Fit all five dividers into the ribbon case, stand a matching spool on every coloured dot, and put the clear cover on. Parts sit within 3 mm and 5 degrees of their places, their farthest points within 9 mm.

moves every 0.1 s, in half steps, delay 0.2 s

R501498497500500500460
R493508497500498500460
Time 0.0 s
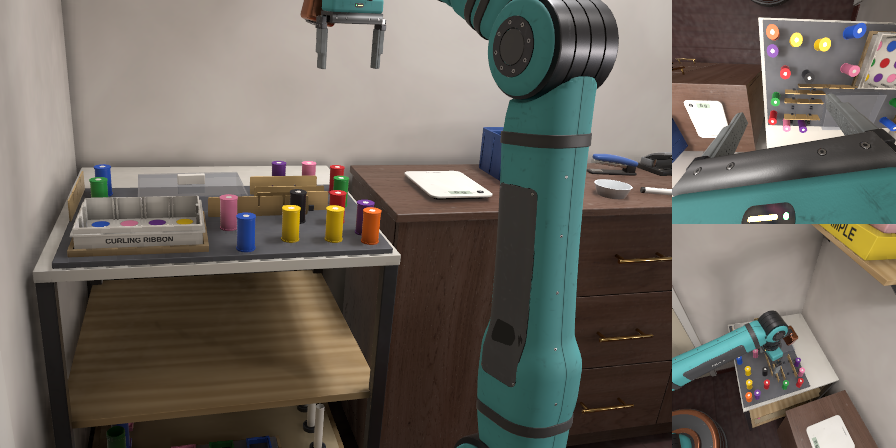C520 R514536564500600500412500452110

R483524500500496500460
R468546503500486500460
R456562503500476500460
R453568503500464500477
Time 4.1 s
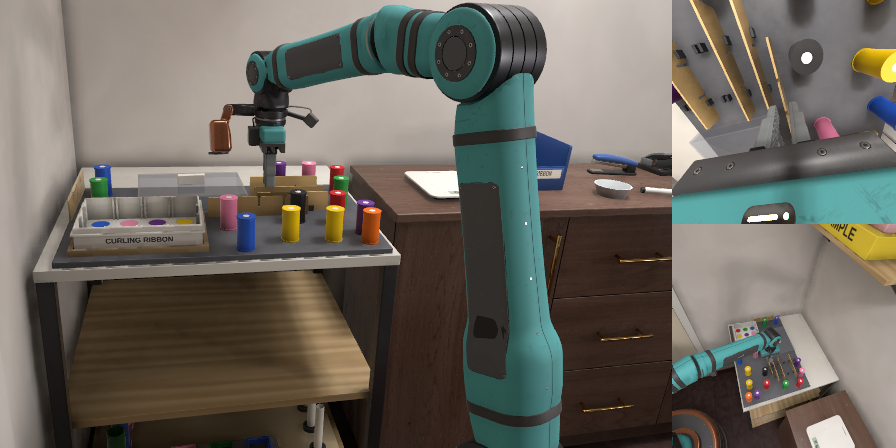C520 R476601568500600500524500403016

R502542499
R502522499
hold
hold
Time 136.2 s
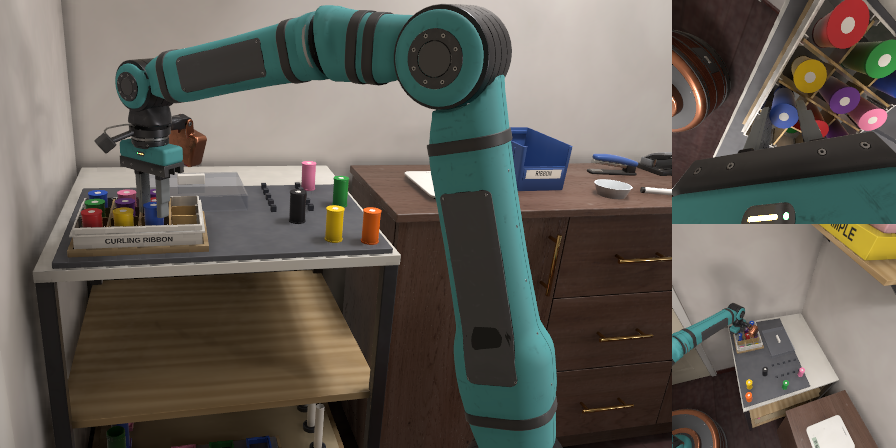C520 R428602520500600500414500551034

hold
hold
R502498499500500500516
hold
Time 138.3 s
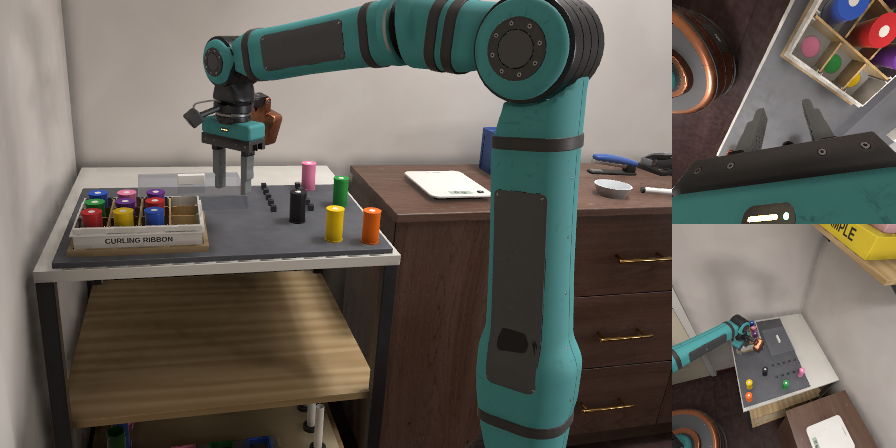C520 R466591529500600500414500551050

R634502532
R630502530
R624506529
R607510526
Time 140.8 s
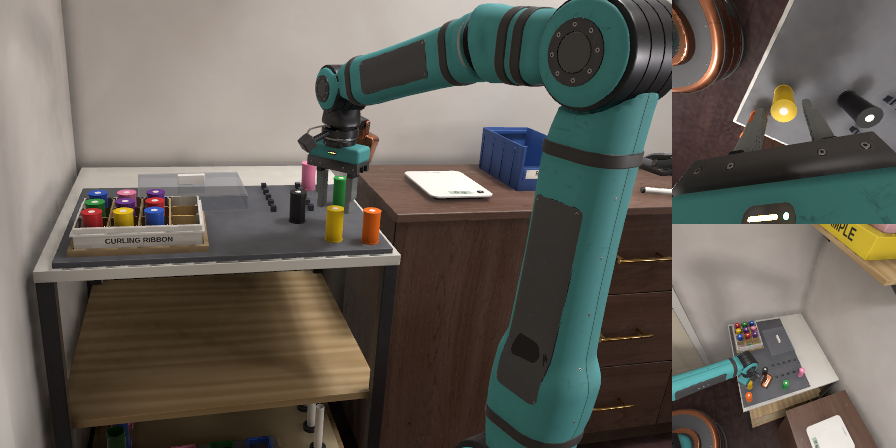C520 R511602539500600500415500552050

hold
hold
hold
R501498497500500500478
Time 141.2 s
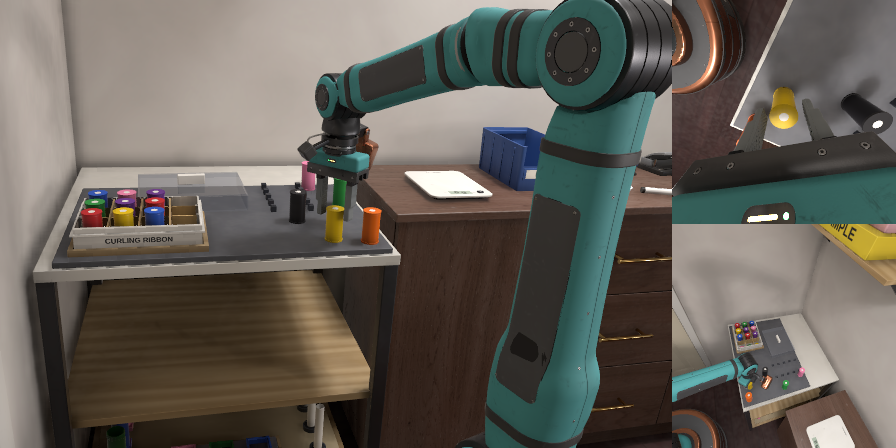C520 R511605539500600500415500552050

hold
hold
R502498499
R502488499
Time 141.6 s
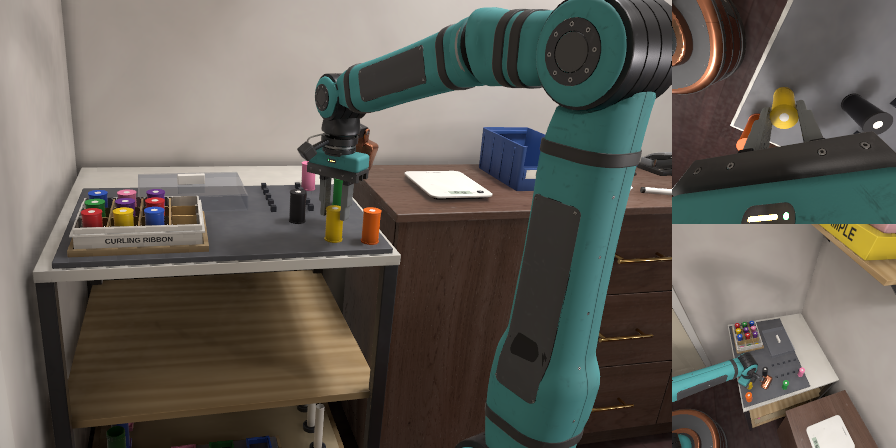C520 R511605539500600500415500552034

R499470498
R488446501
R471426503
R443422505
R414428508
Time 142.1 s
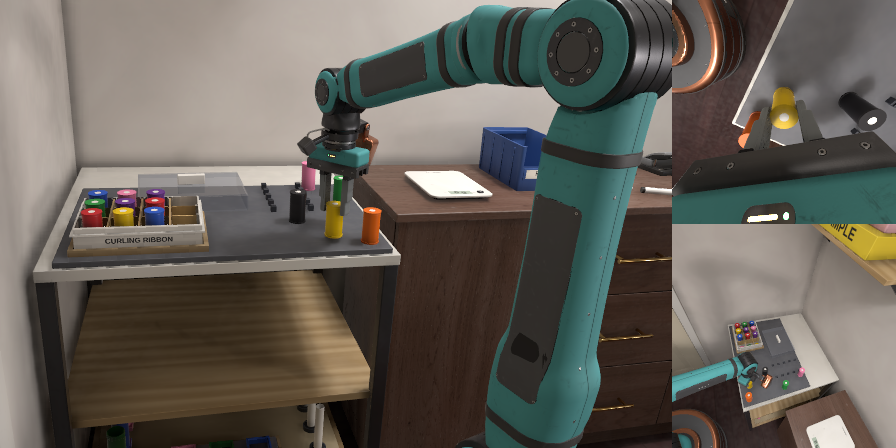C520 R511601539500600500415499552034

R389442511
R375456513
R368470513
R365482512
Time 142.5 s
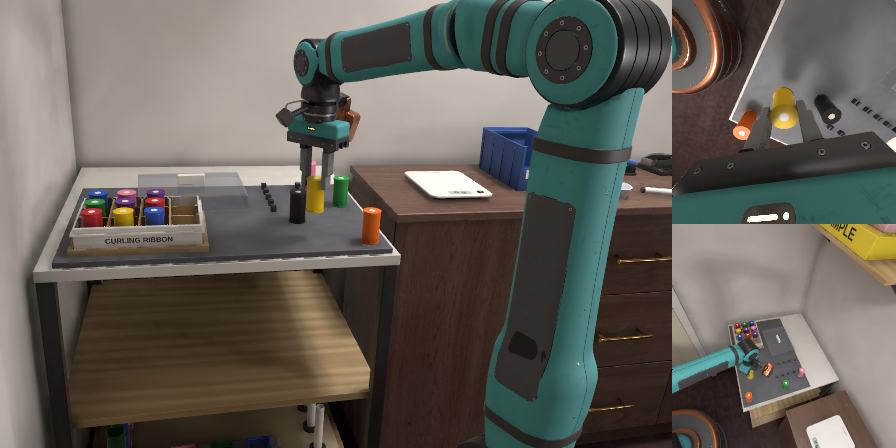C520 R498589541500600500415500552034

R364490513
R364496513
R364498513
R364498513
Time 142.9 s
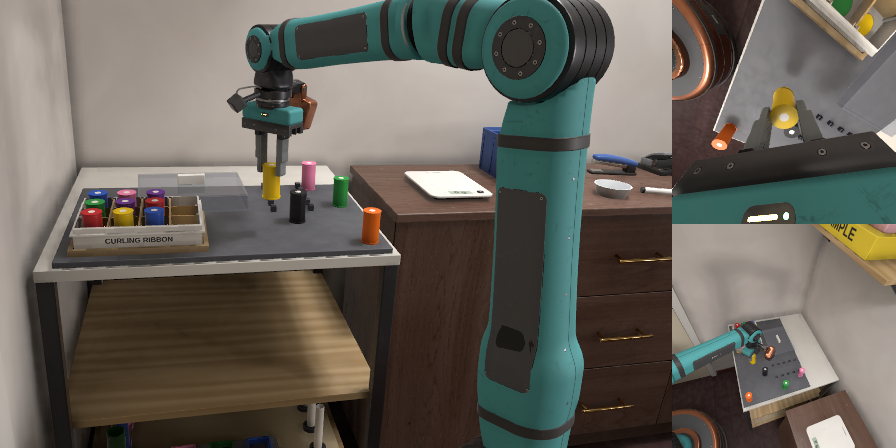C520 R476586544500600500415500552034

R368498513
R375500513
R391508511500498500500
R412518510
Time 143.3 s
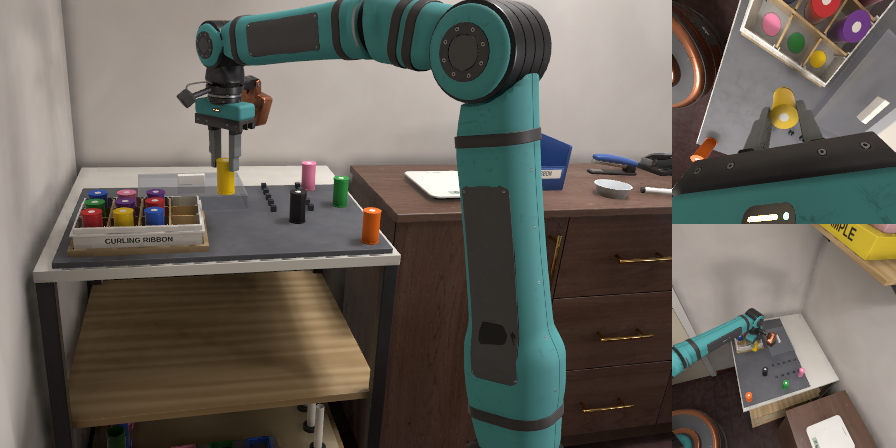C520 R453585547500600500415500552034

R436524505
R463526503
R484520501
R496512501
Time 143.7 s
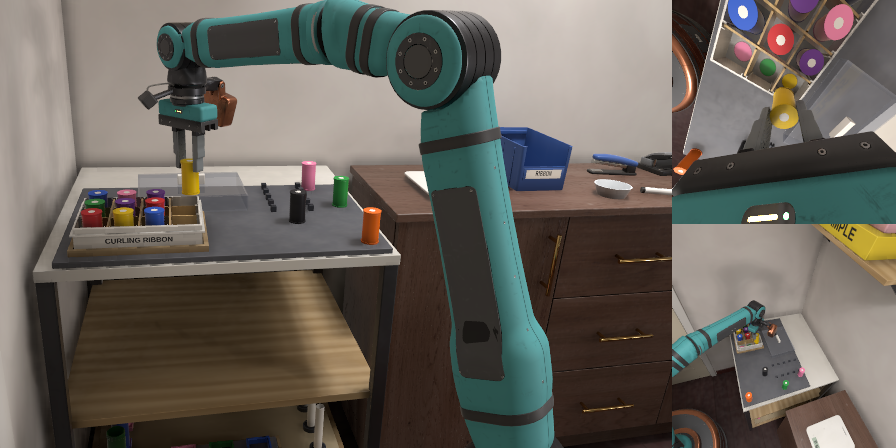C520 R437588549501600500414501551034

hold
hold
R502498499
hold
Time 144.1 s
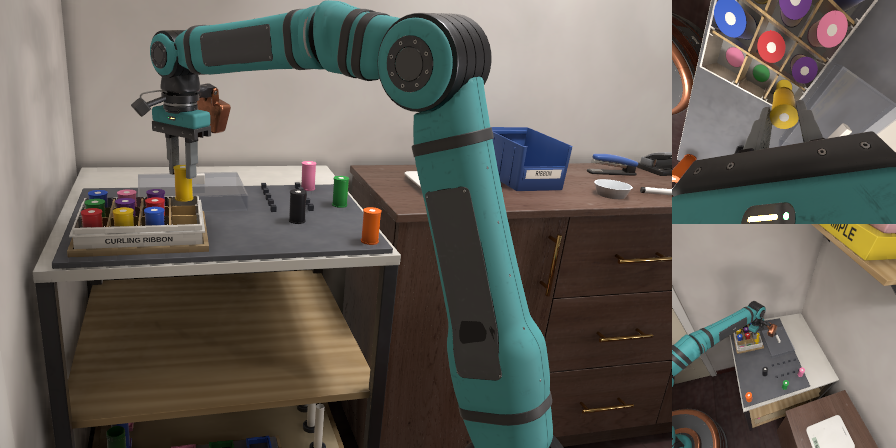C520 R435591549500600500414500551034

hold
hold
R504496499
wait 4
R502508499
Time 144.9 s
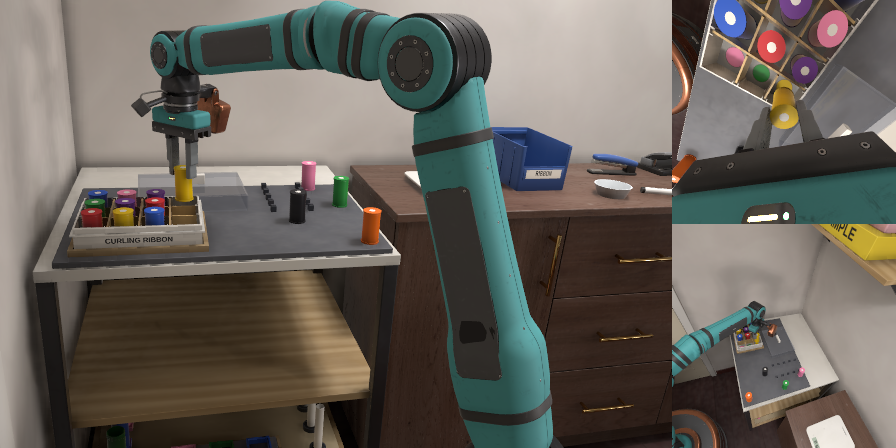C520 R435591549500600500414500551034

R502520499
R502534499
R502544499
R502546499
R503544501
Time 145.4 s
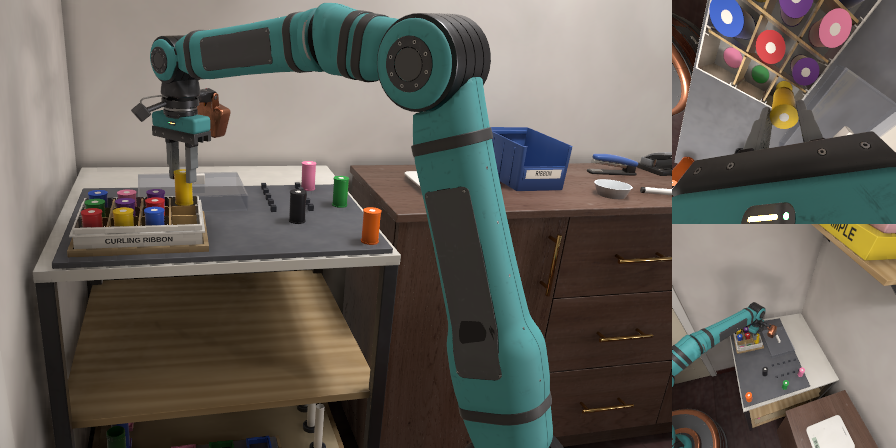C520 R435594549500600500414500551034

R503534501
R503522501
R502512499
R503504498
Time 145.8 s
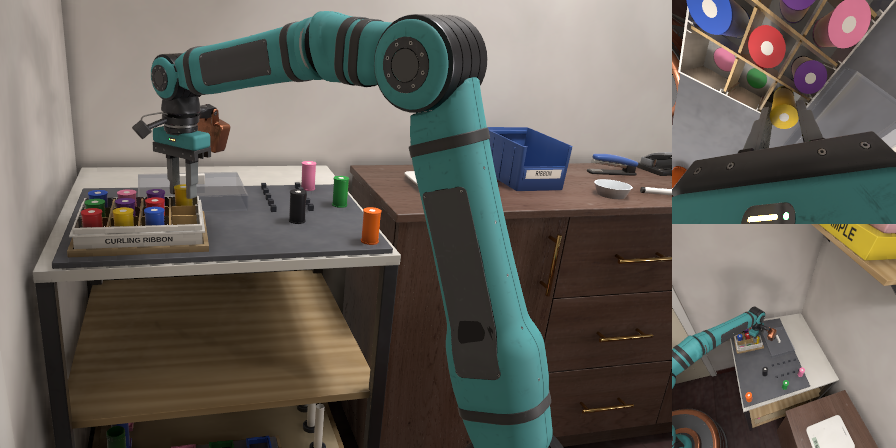C520 R435602549500600500414500551034

hold
hold
R502500499498500501516
hold
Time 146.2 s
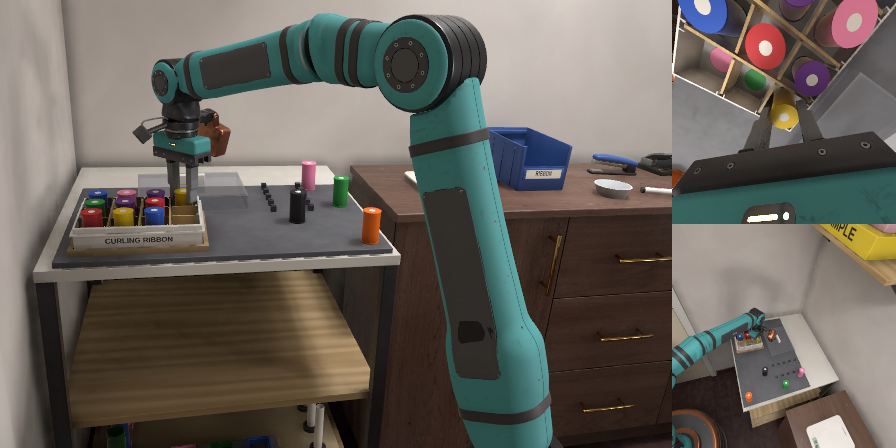C520 R435604549500600500414500551034

hold
hold
R504484499
R503464501
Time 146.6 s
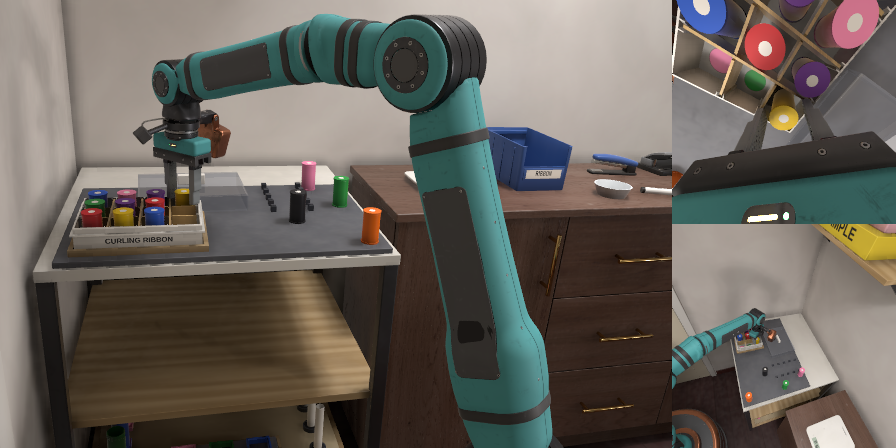C520 R435604549500600500414500551050

R509440503
R517422508
R544424521
R577446542
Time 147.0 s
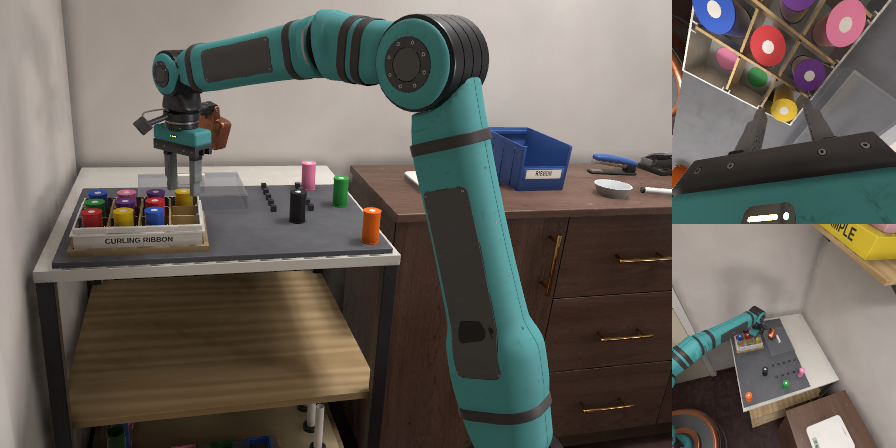C520 R435598549500600500414500551050

R606470558
R621488567
R625496569
R627502568
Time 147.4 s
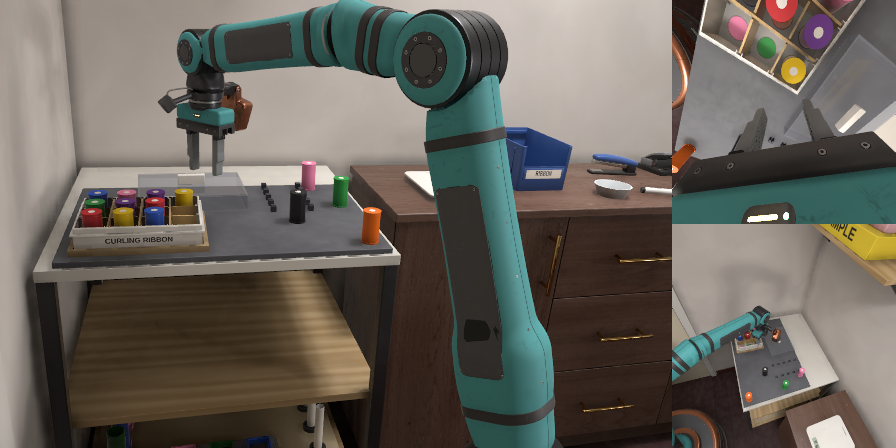C520 R448590556499600500414500551050

R627500568
R627502568
R628502570
R628502570
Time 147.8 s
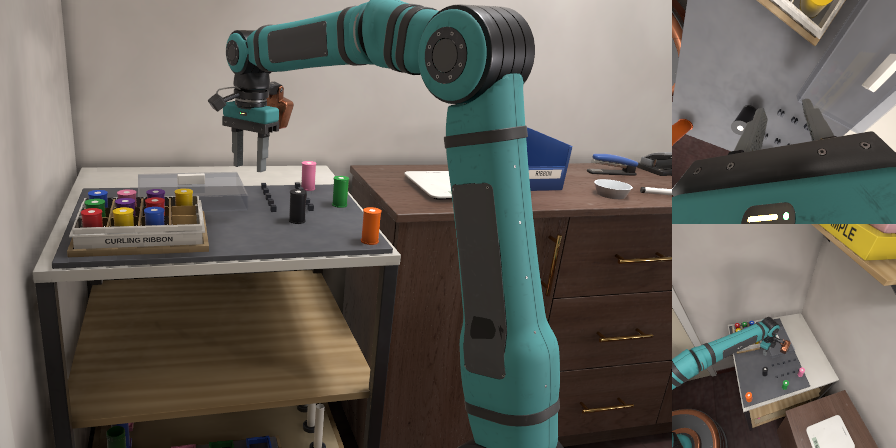C520 R468590567499600499414500551050

R627500568
R625500569
R621502567
R617504565
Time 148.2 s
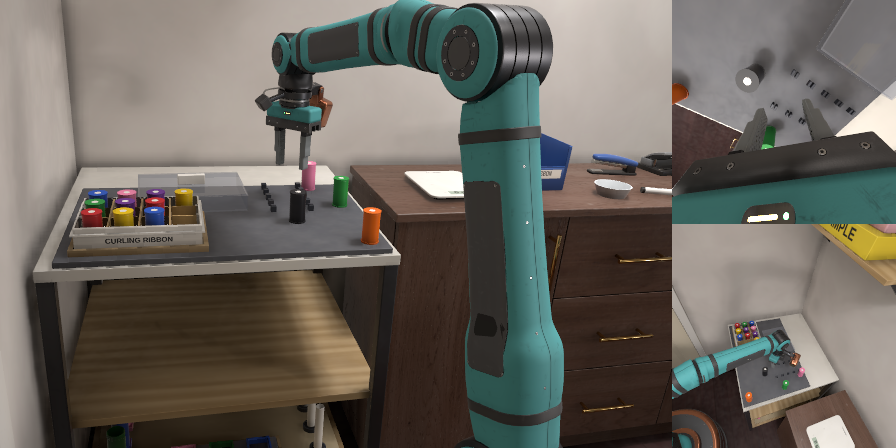C520 R487591577499600499414500551050

R604510557
R588518547
R561524533
R538528520
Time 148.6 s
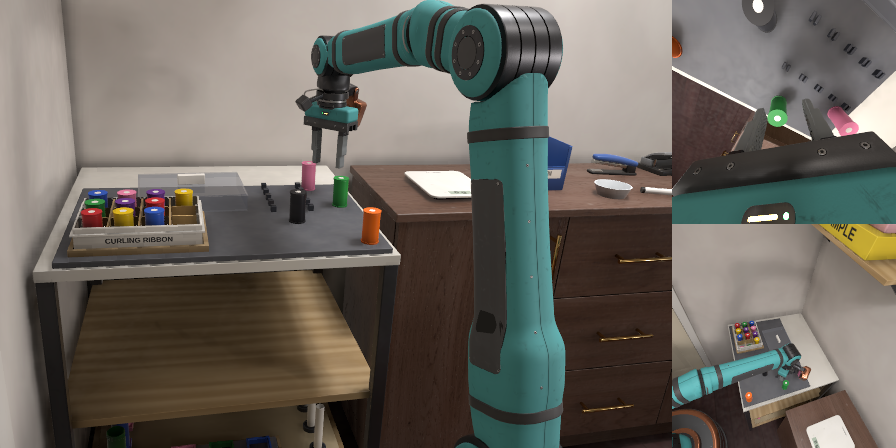C520 R508592589499600499414500551050

R520522508
hold
hold
hold
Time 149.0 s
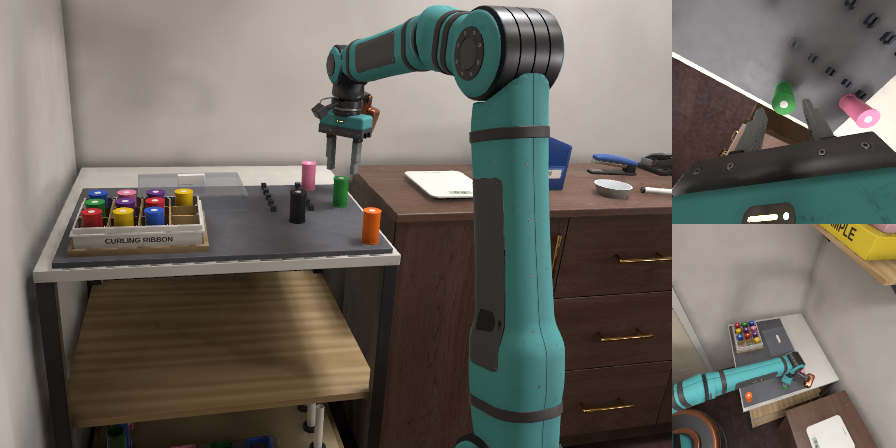C520 R515597592499600499414500551050

hold
R499498498
hold
R496500498
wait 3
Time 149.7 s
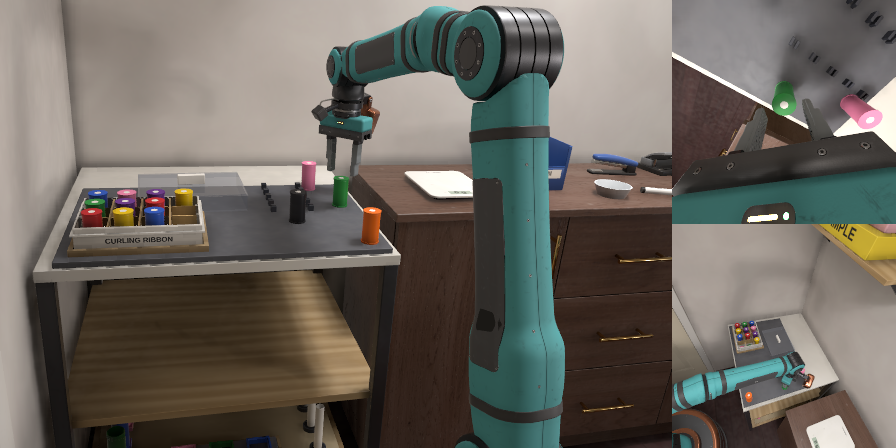C520 R515597592500600500414500551050

hold
R501506497
R499516496
R499528496
R501532497502502499500
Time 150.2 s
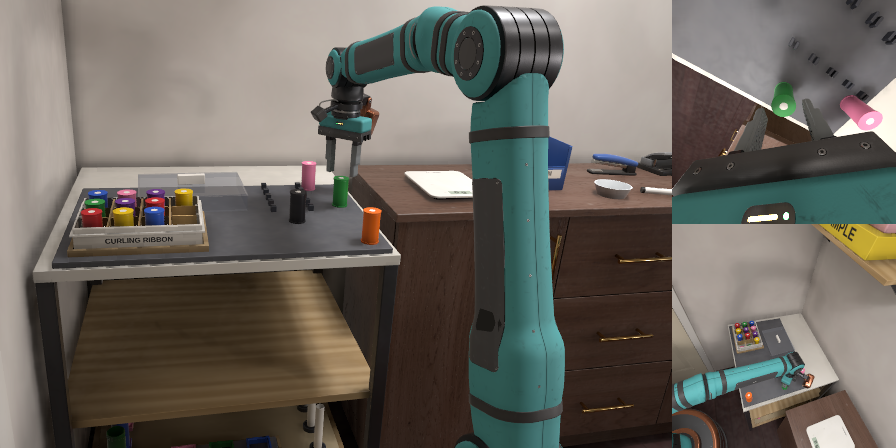C520 R515598592500600500414500551050

R501528497
R499520498
R499510498
hold
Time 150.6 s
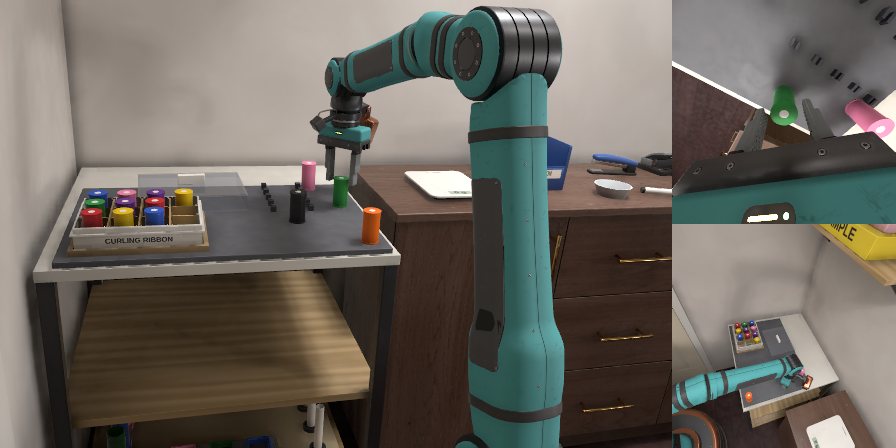C520 R514603592500600500415500552050

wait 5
R502498499
hold
hold
R501498497500500500478
hold
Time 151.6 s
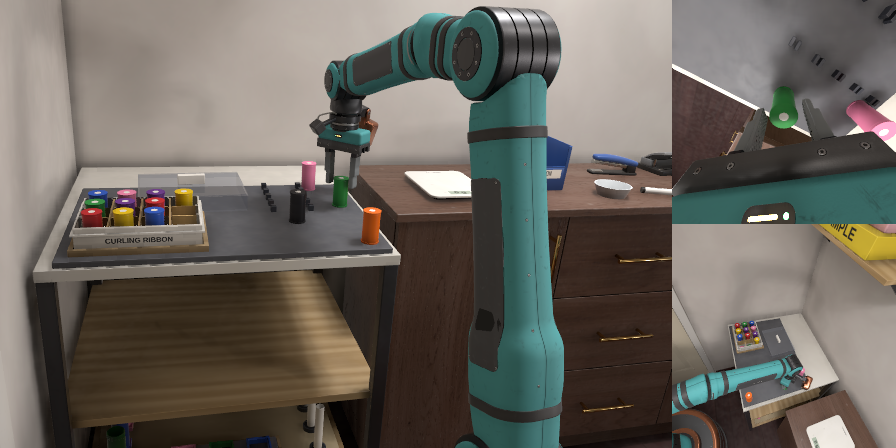C520 R514605592500600500415500552050

hold
hold
R501486497
R499466496
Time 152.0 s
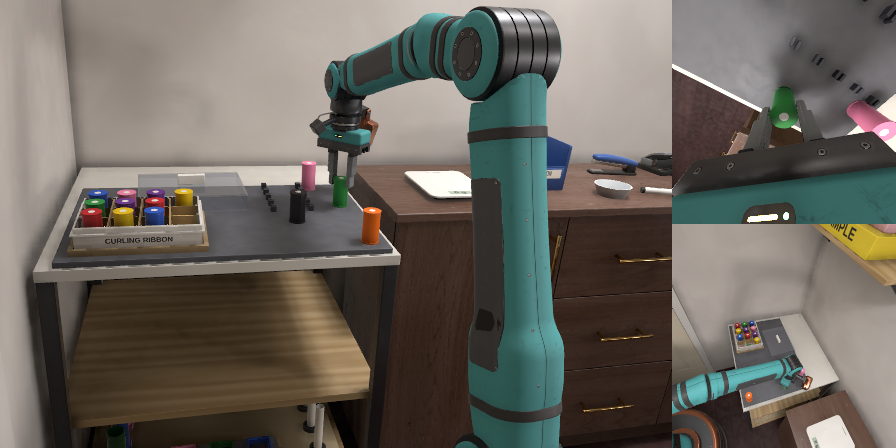C520 R515605592500600500415500552034

R488442489
R471422476
R447418459
R425424440
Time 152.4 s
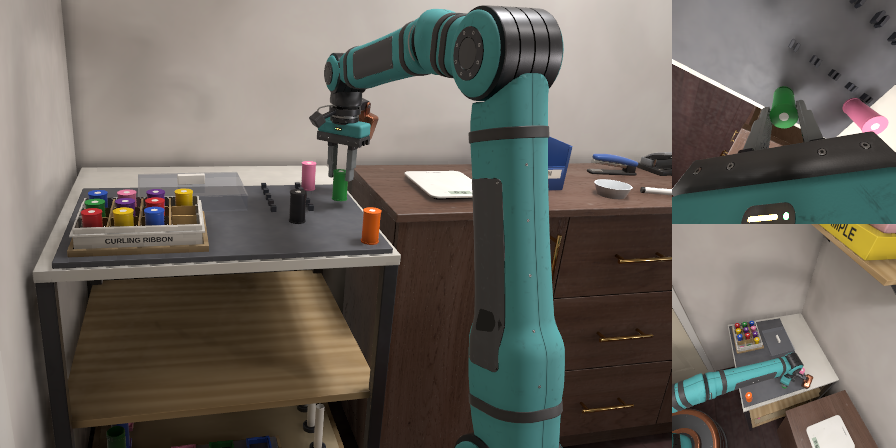C520 R514599591500600500415500552034

R405442425
R395460417
R388474412
R387482410
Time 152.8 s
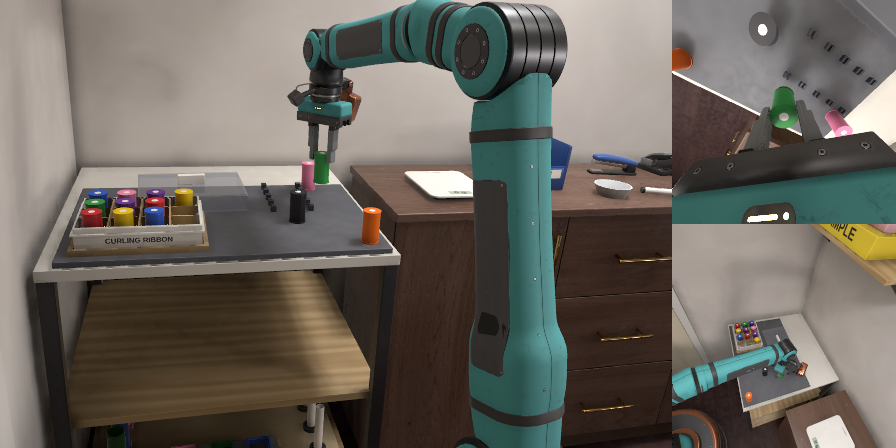C520 R501588582500600501415500552034

R385490409
R386494411498498501500
R386498411
R386498411
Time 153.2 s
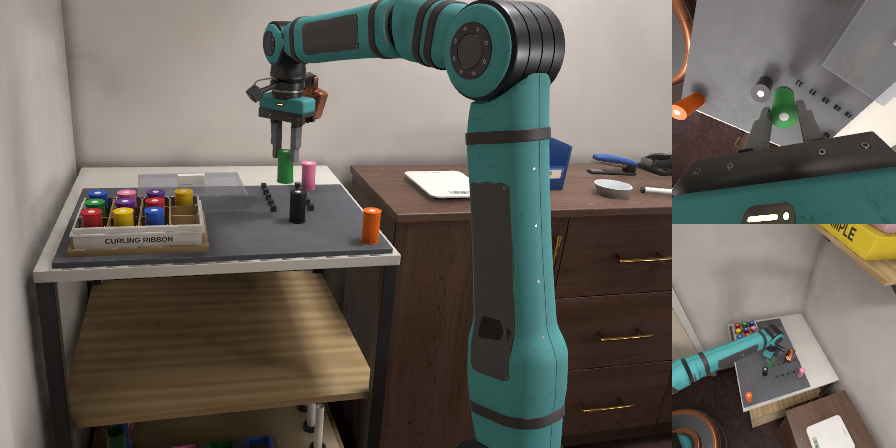C520 R482585568501600501415500552034

R385498409
R385498409
R388500412
R393500415
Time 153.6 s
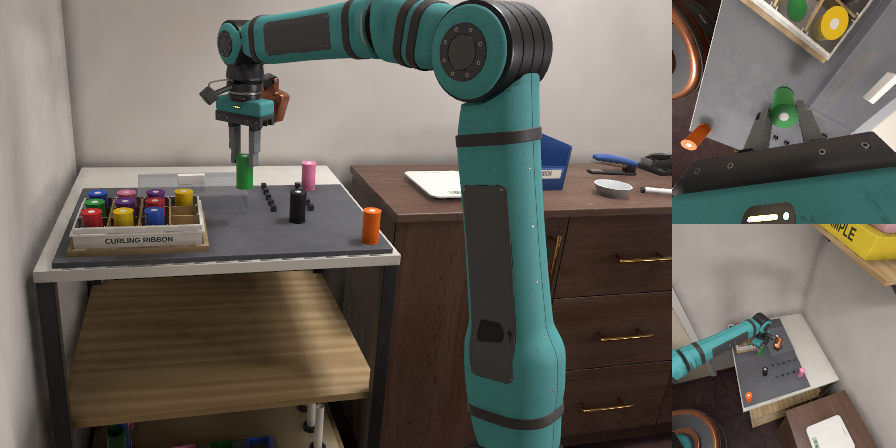C520 R464585556501600500414500551034

R406506424
R423516437
R445524455
R466528472
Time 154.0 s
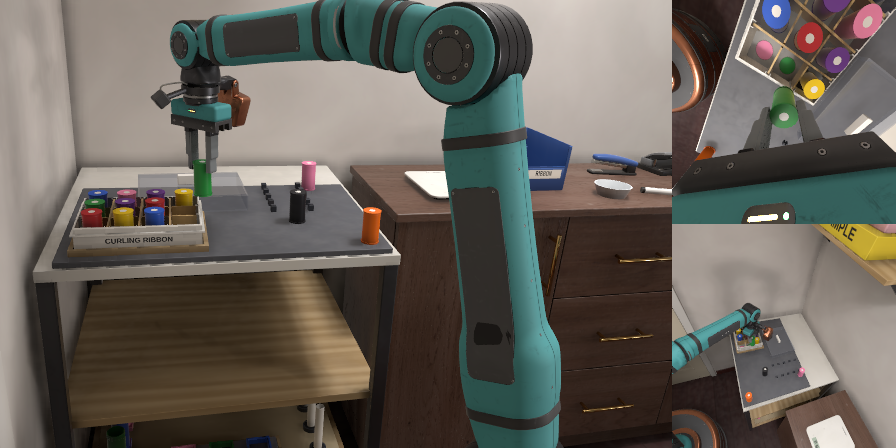C520 R444586540501600500414500551034

R485522486
R495512493
hold
hold
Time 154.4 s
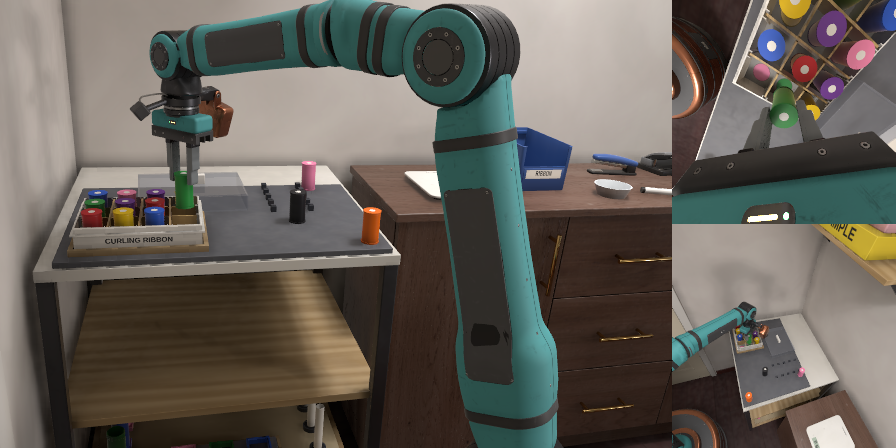C520 R438591536500600500414500551034

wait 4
R504496499
hold
hold
hold
R503510501
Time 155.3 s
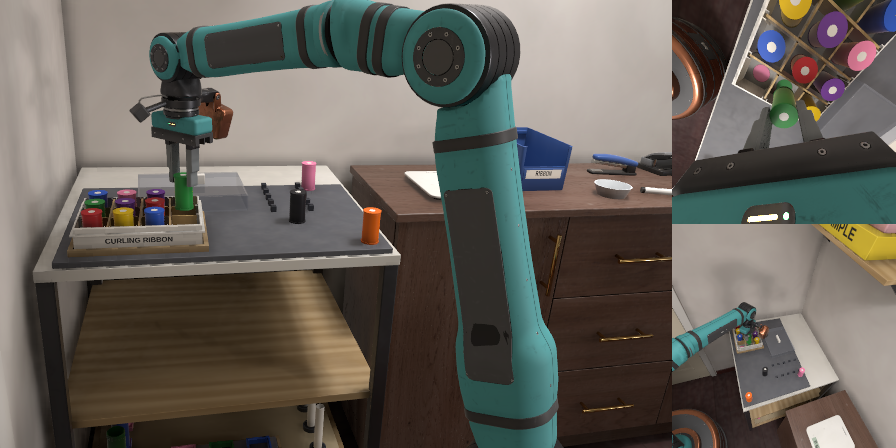C520 R438591536500600500414500551034

R503522501
R503536501
R502544499
R502546499
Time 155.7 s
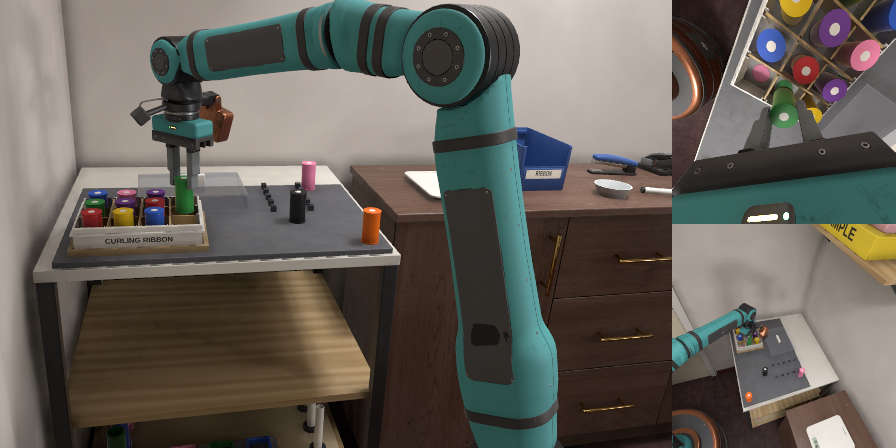C520 R438593536500600500414500551034

R502544499
R503534501
R503524501
hold
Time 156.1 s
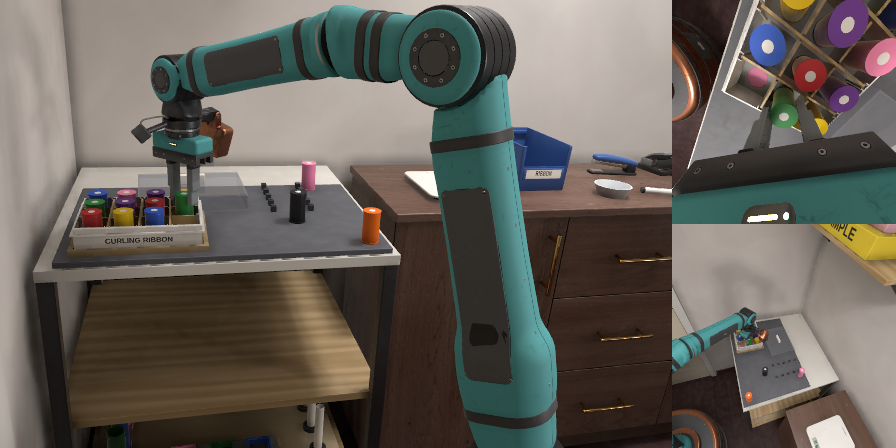C520 R438601536500600500414500551034

R502504499
hold
hold
R502500499500500500516
hold
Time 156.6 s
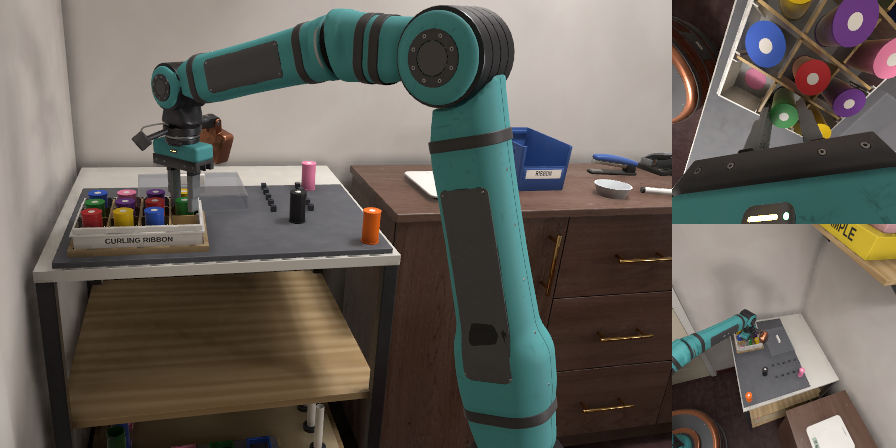C520 R438604536500600500414500551034

hold
hold
R504484499
R503466501
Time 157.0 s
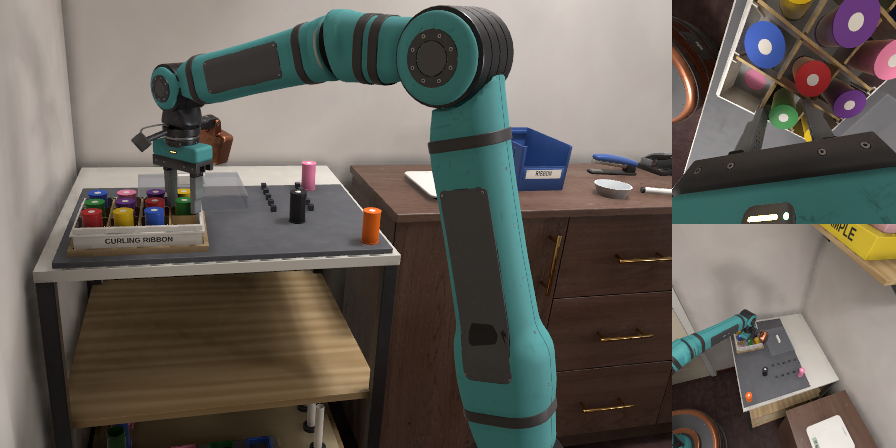C520 R438604536500600500414500551050

R506442505
R512422514
R528424537
R548444569
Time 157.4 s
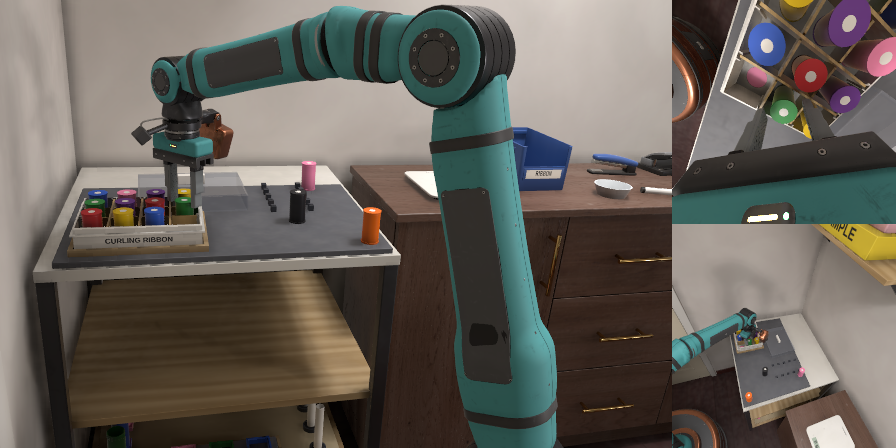C520 R438600536500600500414500551050

R564470597
R575490613
R579498615
R580500617
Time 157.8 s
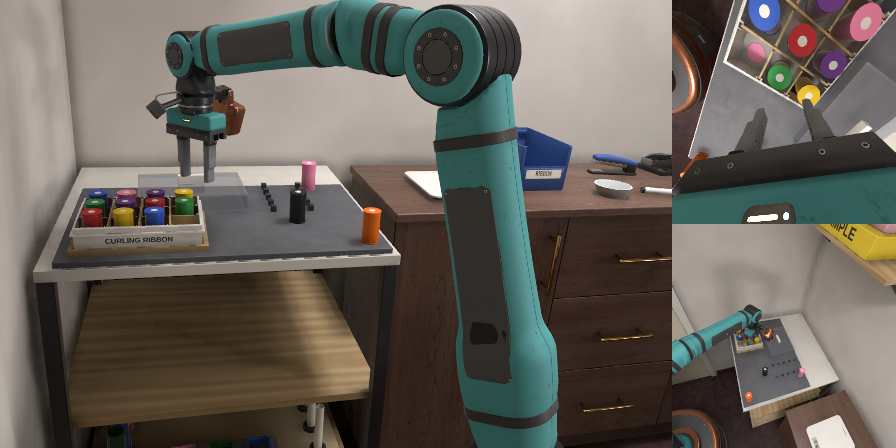C520 R445590546500600500414500551050

R580500617
R581500619
R580502617
R579502618
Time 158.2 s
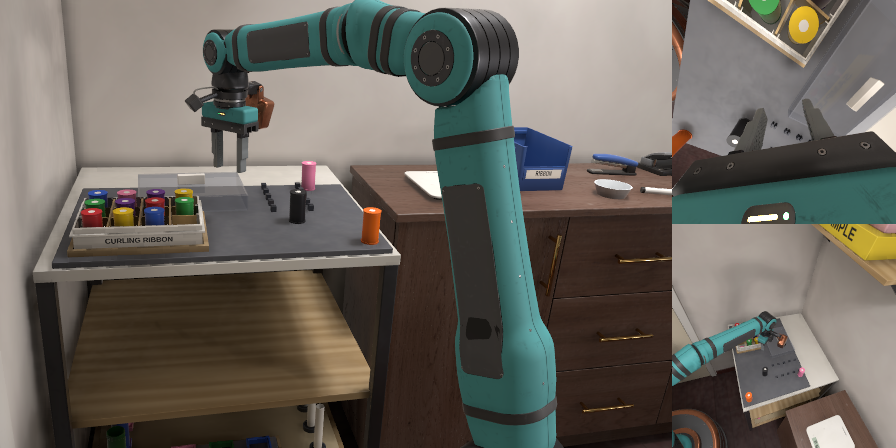C520 R457590565500600500414500551050

R579500618
R580502617
R580502617
R580500617
